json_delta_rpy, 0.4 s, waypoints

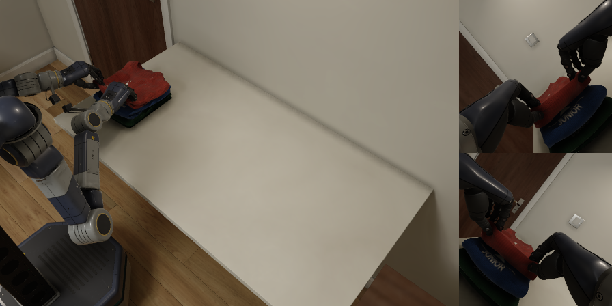R 472 -52 925, 58 22 -79, 73 28 62, 1, tips 16 36 125, 23 52 126, 7 52 126, -13 47 122, -28 49 109. L 464 73 924, 60 -14 -79, -77 18 -62, 3, tips 16 -34 125, 22 -51 126, 5 -52 126, -13 -47 121, -28 -49 109. Base. Camera -100 -1008 1897, 49 41 -77, 65 -76 0

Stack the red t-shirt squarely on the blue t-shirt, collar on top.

{"right": {"position": {"x": -4.3, "y": 0.1, "z": -14.7}, "rotation": {"roll": 0.0, "pitch": 0.2, "yaw": 0.1}, "grip": 0.00, "thumb": {"thumb_x": 3.9, "thumb_y": 38.8, "thumb_z": -19.8}, "index": {"index_x": -4.4, "index_y": -22.3, "index_z": -11.1}, "middle": {"middle_x": -1.8, "middle_y": -13.2, "middle_z": -7.1}, "ring": {"ring_x": 0.3, "ring_y": -0.4, "ring_z": -0.6}, "little": {"little_x": 0.1, "little_y": 0.5, "little_z": 0.5}}, "left": {"position": {"x": -4.4, "y": -0.6, "z": -14.0}, "rotation": {"roll": 0.0, "pitch": 0.1, "yaw": 0.0}, "grip": 0.00, "thumb": {"thumb_x": 4.6, "thumb_y": -39.4, "thumb_z": -19.7}, "index": {"index_x": -3.7, "index_y": 23.0, "index_z": -11.0}, "middle": {"middle_x": -0.9, "middle_y": 11.4, "middle_z": -6.2}, "ring": {"ring_x": 0.1, "ring_y": -0.5, "ring_z": -0.2}, "little": {"little_x": 0.2, "little_y": -0.7, "little_z": 0.0}}, "base": {"forward": 0.0, "left": -0.2, "turn_left": 0.0}}
